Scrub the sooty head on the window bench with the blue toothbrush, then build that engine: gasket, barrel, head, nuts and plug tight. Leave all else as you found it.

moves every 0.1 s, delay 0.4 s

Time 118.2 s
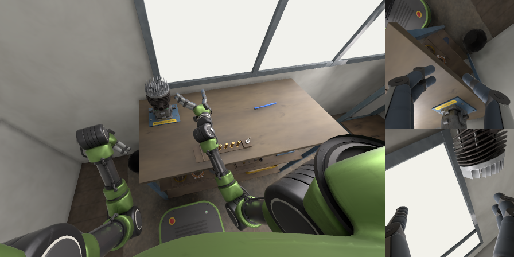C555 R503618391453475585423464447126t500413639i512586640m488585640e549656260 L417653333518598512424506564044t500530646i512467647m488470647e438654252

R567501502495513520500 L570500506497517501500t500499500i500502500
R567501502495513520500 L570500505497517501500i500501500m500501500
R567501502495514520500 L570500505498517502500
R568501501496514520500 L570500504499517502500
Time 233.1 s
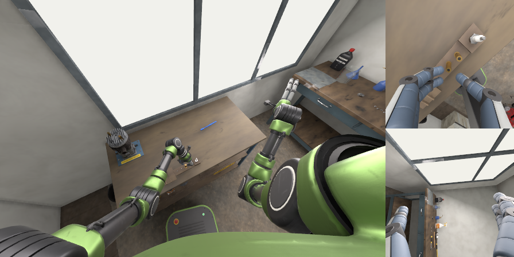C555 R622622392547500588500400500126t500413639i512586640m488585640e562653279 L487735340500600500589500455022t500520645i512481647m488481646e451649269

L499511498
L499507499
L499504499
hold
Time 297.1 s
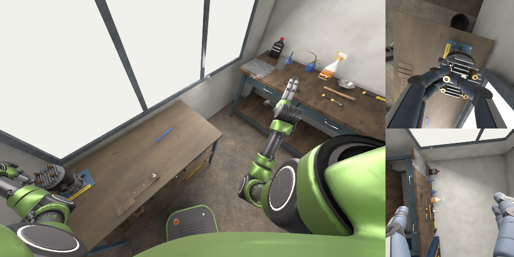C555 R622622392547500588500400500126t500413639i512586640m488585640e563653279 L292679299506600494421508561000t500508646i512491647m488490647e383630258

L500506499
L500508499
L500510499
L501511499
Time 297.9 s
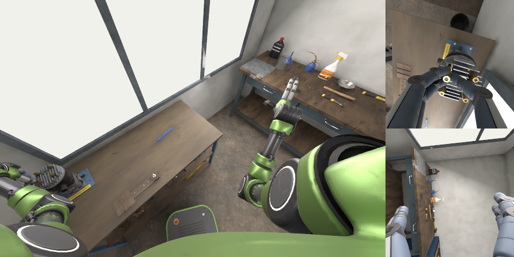C555 R622622392547500588500400500126t500413639i512586640m488585640e563653279 L292683299506600494421508561000t500508646i512491647m488490647e383630258

L501502499
hold
hold
hold
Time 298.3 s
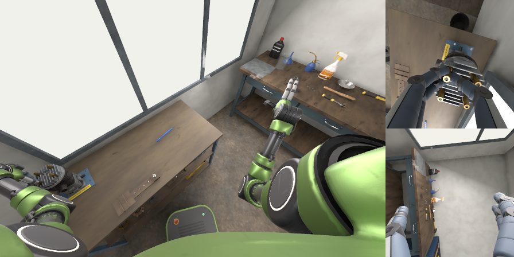C555 R622622392547500588500400500126t500413639i512586640m488585640e563653279 L292686299505600494421508561000t500508646i512491647m488490647e383630258

Lm500506497
Lt500497498i500503498m500503498
Lt500505499i500497499m500497499
Lt500509500i500493500m500493500
Lt500510500i500492500m500493500
hold
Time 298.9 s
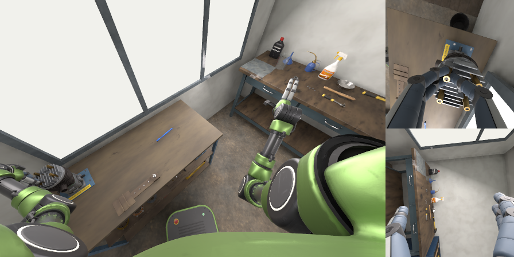C555 R622622392547500588500400500126t500413639i512586640m488585640e563653279 L292687299505600494421507561001t500509645i512490647m488490647e383630258

Lt500502500
Li500499500
hold
Li500501500
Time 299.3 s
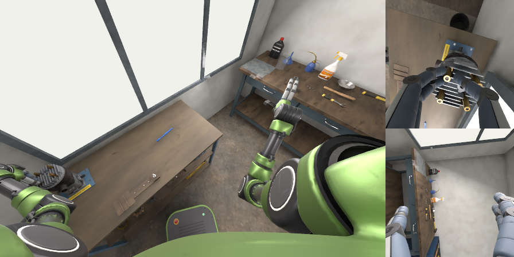C555 R622622392547500588500400500126t500413639i512586640m488585640e563653279 L292687299505600494421508561017t500518645i512483647m488483647e383630258

hold
L502499499501500501500
L503500498503500503500
L504500497504500504500
L503500497505500504500
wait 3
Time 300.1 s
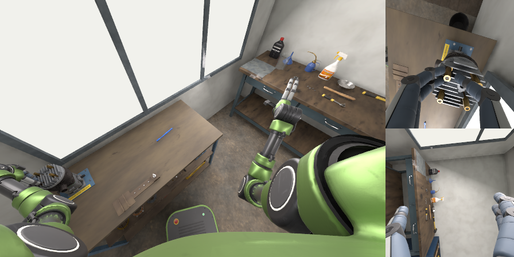C555 R622622392547500588500400500126t500413639i512586640m488585640e563653279 L292687299503600496421505561018t500518645i512483647m488483647e385633257

hold
hold
L502499499500503501500t500497500i500504500m500504500
L502499499500506501500t500496500i500505500m500505500
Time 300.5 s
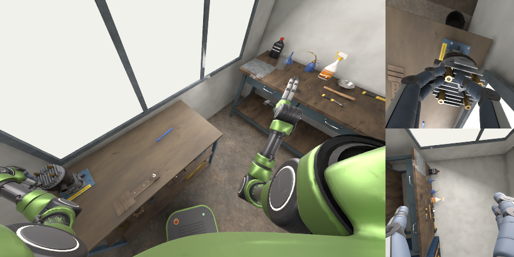C555 R622622392547500588500400500126t500413639i512586640m488585640e563653279 L292687298500600500421501561018t500518645i512483647m488483647e387634256

L502499499500508500500t500496500i500505500m500505500
L501499499501511500500t500496500i500505500m500505500
L501499499500528501500t500496500i500505500m500505500
L501499499500547501500t500498500i500505500m500505500
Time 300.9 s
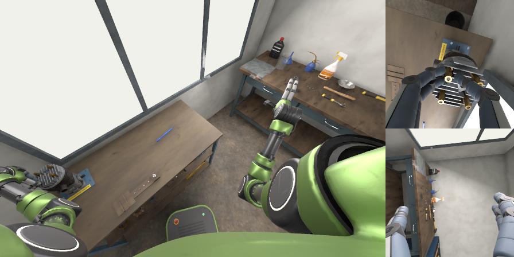C555 R622622392547500588500400500126t500413639i512586640m488585640e563653279 L293687298500600500422500563013t500516645i512486647m488485647e387634255

L502499499500561502500t500501500i500501500m500505500
L502499499501565503500t500499500i500501500m500501500
L502498499501567505500t500493498i500505498m500503499
L502498499500567506500t500488495i500509496m500504497
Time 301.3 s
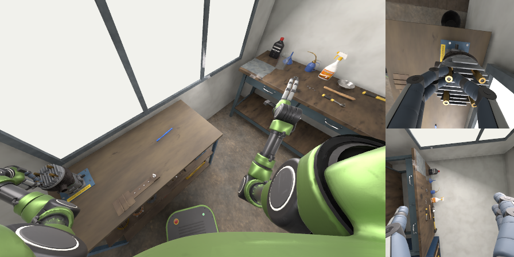C555 R622622392547500588500400500126t500413639i512586640m488585640e563653279 L293687298499600499453501588005t500513646i512491647m488491647e384633255

L502498499499567508500t500485493i500512494m500507496
L502497499498567509500t500487494
L502497498496566511500i500513495m500504499
L502497498495566512500
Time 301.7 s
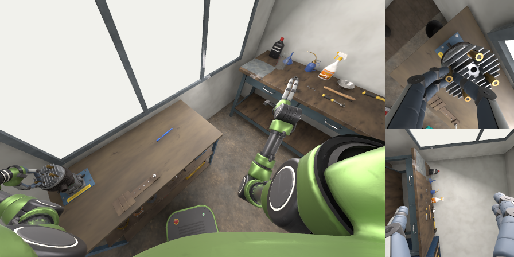C555 R622622392547500588500400500126t500413639i512586640m488585640e563653279 L293688298493600501531501595002t500512645i512490647m488494645e375624255

L502497498493566512500i500513494
L502497498491566512500
L501497498489566511500
L500497499487566510500
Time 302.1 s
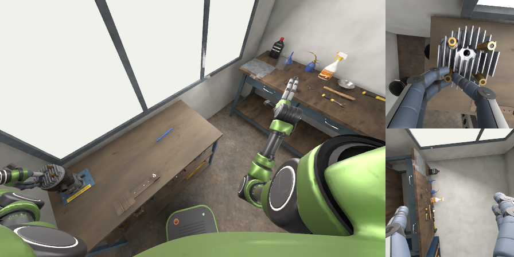C555 R622622392547500588500400500126t500413639i512586640m488585640e563653279 L294688298483598507589512544001t500511644i512491647m488495645e368613259

L500496499486566507500
L500496499485565505500
L499496500485566503500
L499496500485566501500t500490496m500506497
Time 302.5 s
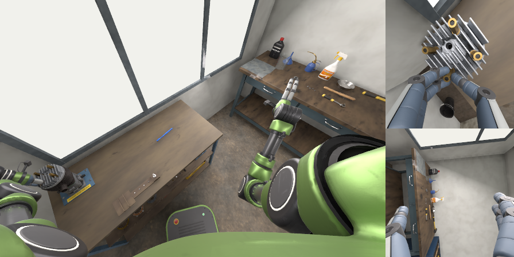C555 R622622392547500588500400500126t500413639i512586640m488585640e563653279 L294688298478597511591524465000t500510644i512491647m488495646e368610264

L499496501485567500500
L499496501486567498500
L499496501487567498500
L500496501489567497500
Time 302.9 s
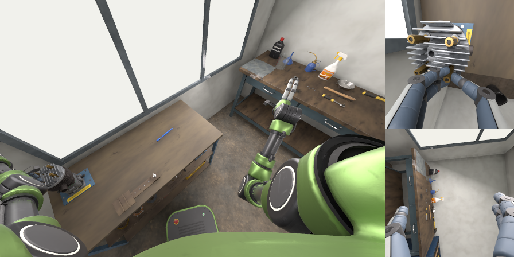C555 R622622392547500588500400500126t500413639i512586640m488585640e563653279 L294688297483598510546517413000t500510644i512492646m488494646e371610269

L500496501491567498500
L500496501493568497500
L501496501495568498500t500488495i500510496m500504498
L501496500497568498500
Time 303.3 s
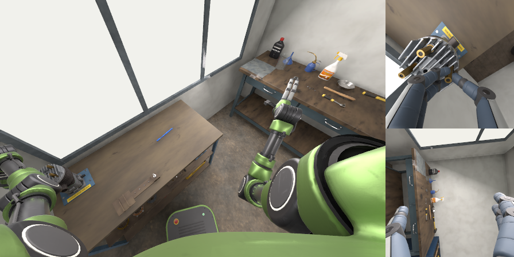C555 R622622392547500588500400500126t500413639i512586640m488585640e563653279 L293688298495600504459502409000t500511645i512493646m488495646e378619270

L501496500499568498500
L501495500500564498500
L501495500500545499500
hold
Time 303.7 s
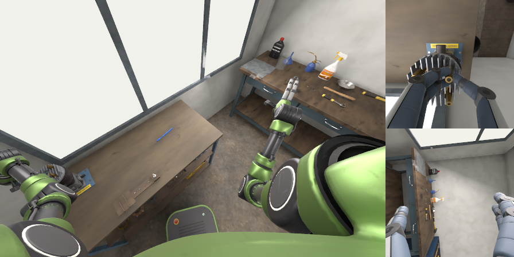C555 R622622392547500588500400500126t500413639i512586640m488585640e563653279 L293688298502600500409502458000t500512645i512494646m488496645e385629264

hold
hold
hold
L501495499501496502500t500490496i500507497m500503499
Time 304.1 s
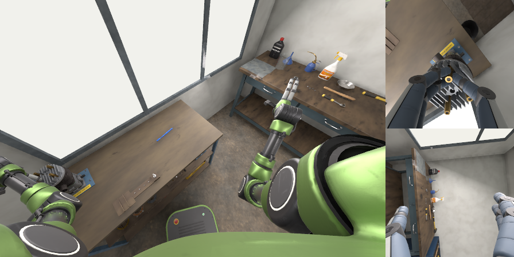C555 R622622392547500588500400500126t500413639i512586640m488585640e563653279 L293688298505600497401505515000t500512645i512493646m488495645e387632260

L501495499501489502500t500497499i500502499m500501500
L502495499500474503500t500501500i500499500m500499500
L502495498500459503500t500502500i500498500m500498500
L502496498501446505500t500503500i500496500m500497500
L501497498501438505500t500503499i500495500m500496499
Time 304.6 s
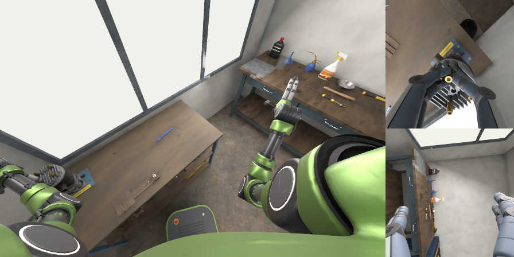C555 R622622392547500588500400500126t500413639i512586640m488585640e563653279 L293688298504600498401504514000t500512645i512493646m488495646e387633260

L501498499502435505500t500506499i500491500m500489499
L501497498504433505500t500506499m500488500
L501497498506433506500t500502500m500492501
L502497498507433506500t500499500m500498501
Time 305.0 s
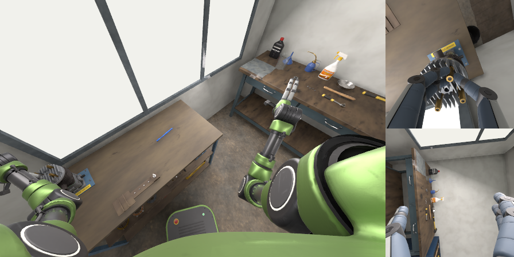C555 R622622392547500588500400500126t500413639i512586640m488585640e563653279 L293687298501600501407502464008t500516646i512490646m488492646e385629264

L503497498509434505500
L503497498511434504500
L503496498513434503500
L503496498514434502500
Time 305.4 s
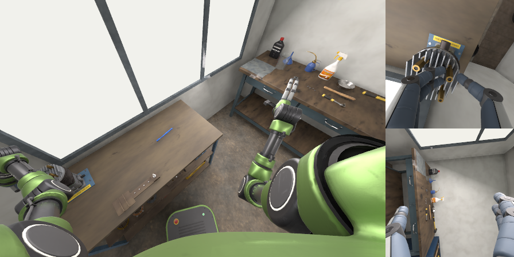C555 R622622392547500588500400500126t500413639i512586640m488585640e563653279 L293687298493600505461502408022t500521645i512483646m488481646e378620270

L503497498514434500500
L503498498515435498500
L502498498514435496500
L501498499514435494500
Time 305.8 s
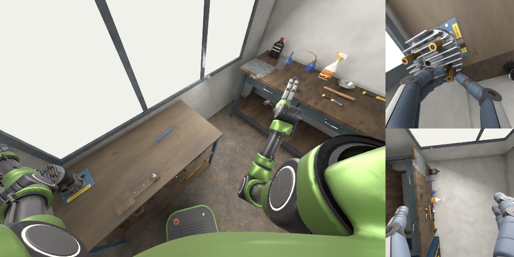C555 R622622392547500588500400500126t500413639i512586640m488585640e563653279 L293686298481598509548517414020t500520645i512482646m488482647e371612269

L501499500512435491500
L501499500511435489500
L500500501510435488500
L500500500508434488500
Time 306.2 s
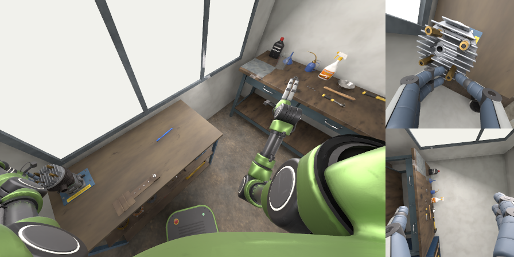C555 R622622392547500588500400500126t500413639i512586640m488585640e563653279 L294686298477597509594524477020t500520645i512482646m488482647e368611264

L500500500507434488500
L500500500505434489500
L501500500504434491500
L501500500503433492500
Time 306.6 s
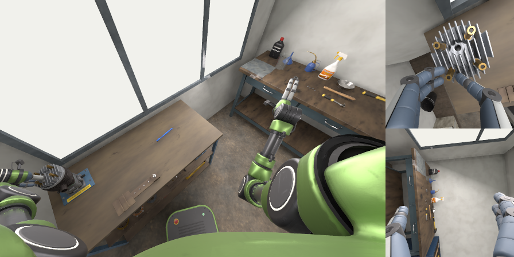C555 R622622392547500588500400500126t500413639i512586640m488585640e563653279 L293686298485599505583510554020t500520645i512482646m488482647e368613259

L501500500502433494500
L501500500501433495500
L501500499501434497500
L501499500501436498500
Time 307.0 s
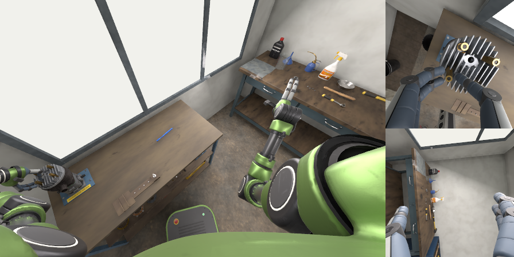C555 R622622392547500588500400500126t500413639i512586640m488585640e563653279 L293687298494600501529501596020t500520645i512482646m488482647e375624255

L501499500501450500500
L501499500500467500500
L501500500500483500500
hold
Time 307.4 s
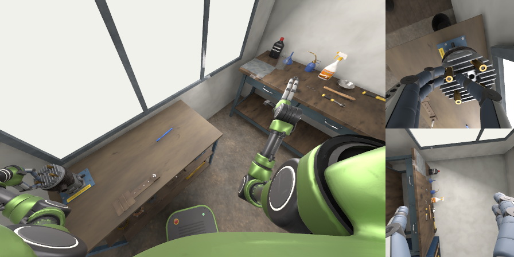C555 R622622392547500588500400500126t500413639i512586640m488585640e563653279 L293687298500600500442500582020t500519645i512482646m488482647e384633255

hold
L501499499
hold
L501499499500501500500t500497500i500504500m500504500
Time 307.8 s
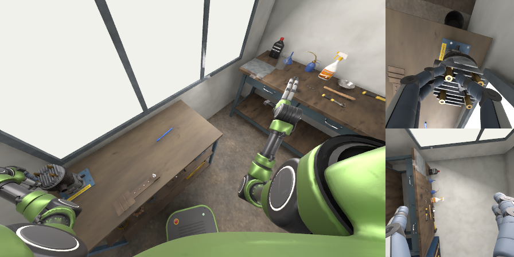C555 R622622392547500588500400500126t500413639i512586640m488585640e563653279 L292687298500600500421500561020t500519645i512482646m488482647e387634256

L501499499500503500500t500496500i500505500m500505500
L501499499500506500500m500505500
L501498499500508501500t500496500i500505500m500505500
L501499499500512501500t500496500i500505500m500505500
L501499499500528501500t500496501i500505500m500505500
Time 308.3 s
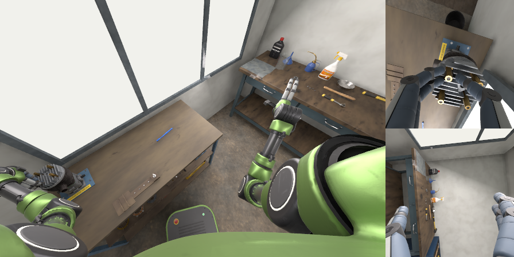C555 R622622392547500588500400500126t500413639i512586640m488585640e563653279 L292687299500600500421500561015t500517645i512485647m488485647e387634256

L502499499500547501500t500496501i500500499m500505500
L502499499500560502500t500501500i500499500m500505500
L502498499501565503500t500497498i500503499m500502499
L501498499500567505500t500492496i500508498m500504497
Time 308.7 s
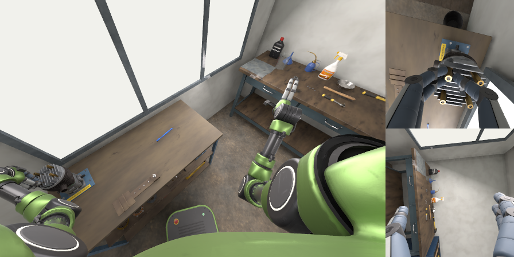C555 R622622392547500588500400500126t500413639i512586640m488585640e563653279 L292687298499600499432500574006t500513645i512489647m488490647e386634255

L502498499500567506500t500487494i500511496m500507496
L502497499499567508500t500487494i500510496m500507496
L502497498498567509500t500488495
L502497498496567510500
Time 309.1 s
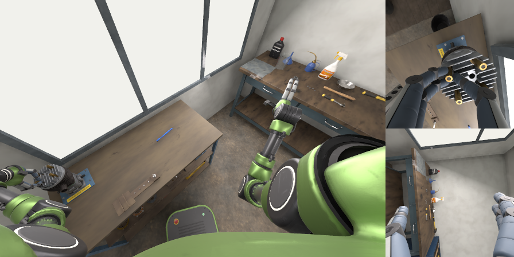C555 R622622392547500588500400500126t500413639i512586640m488585640e563653279 L293688298496600500501500600003t500513645i512490646m488494646e378626254

L502497498495566512500
L502497498493566512500m500506498
L501497498491566512500
L501496498489566511500
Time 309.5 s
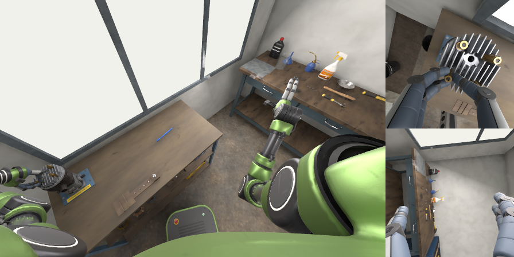C555 R622622392547500588500400500126t500413639i512586640m488585640e563653279 L293688298489599504566505575001t500511644i512491646m488495645e368615257

L500496498487566510500
L500496499486565508500
L499496499485565505500i500511495
L499496500485566503500
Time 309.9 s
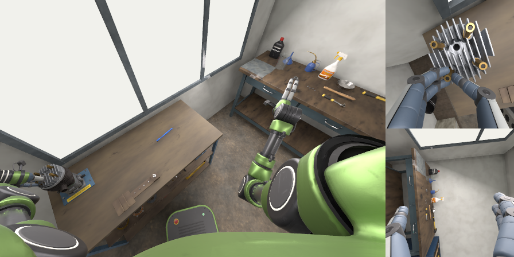C555 R622622392547500588500400500126t500413639i512586640m488585640e563653279 L294688298480597509598520505000t500510644i512491647m488495645e367609263

L498496500484566501500
L499496500485567499500
L499496501486567498500
L499496501487567498500
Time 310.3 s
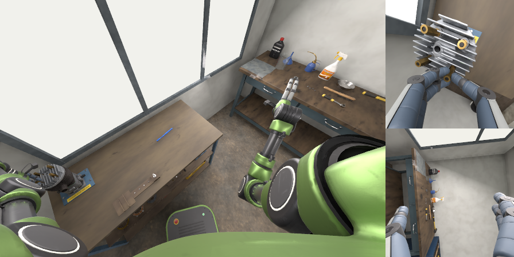C555 R622622392547500588500400500126t500413639i512586640m488585640e563653279 L294688297480597511570522432000t500510644i512491646m488495646e369609268

L499496501489567498500
L500496501491567498500i500508497
L500496501493568497500
L500496501495568497500
